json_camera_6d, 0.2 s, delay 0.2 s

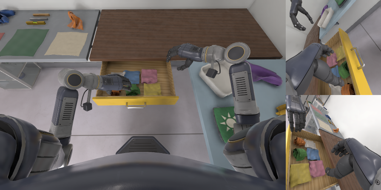R 150 -150 559, -33 23 92, -78 -61 -13, 50, tips 15 14 124, 21 79 125, 4 80 125, -13 80 122, -28 82 109. L -120 -21 598, 7 21 97, -98 21 2, 90, tips 15 6 125, 21 -99 125, 4 -99 126, -12 -100 122, -28 -100 105. Base. Head 0 63. Camera 1414, 0 -45 -89
{"right": {"position": [0.150, -0.150, 0.559], "rotation": [-0.534, 0.756, -0.378, -0.779, -0.614, -0.127], "gripper": 0.050, "thumb": [0.015, 0.014, 0.124], "index": [0.021, 0.079, 0.125], "middle": [0.004, 0.080, 0.125], "ring": [-0.013, 0.080, 0.122], "little": [-0.028, 0.082, 0.109]}, "left": {"position": [-0.120, -0.021, 0.598], "rotation": [0.198, 0.955, -0.223, -0.978, 0.208, 0.022], "gripper": 0.090, "thumb": [0.015, 0.006, 0.125], "index": [0.021, -0.099, 0.125], "middle": [0.004, -0.099, 0.126], "ring": [-0.012, -0.100, 0.122], "little": [-0.028, -0.100, 0.105]}, "base": [0.000, 0.000, 0.000], "head": [0.001, 1.101]}

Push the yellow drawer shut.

{"right": {"position": [0.150, -0.150, 0.559], "rotation": [-0.534, 0.756, -0.380, -0.779, -0.614, -0.126], "gripper": 0.050, "thumb": [0.015, 0.014, 0.124], "index": [0.021, 0.079, 0.125], "middle": [0.004, 0.080, 0.125], "ring": [-0.013, 0.080, 0.122], "little": [-0.028, 0.082, 0.109]}, "left": {"position": [-0.099, -0.014, 0.605], "rotation": [0.478, 0.808, -0.343, -0.873, 0.479, -0.088], "gripper": 0.089, "thumb": [0.015, 0.006, 0.125], "index": [0.021, -0.100, 0.126], "middle": [0.004, -0.099, 0.126], "ring": [-0.012, -0.100, 0.122], "little": [-0.028, -0.100, 0.105]}, "base": [0.000, 0.000, 0.000], "head": [0.000, 1.101]}
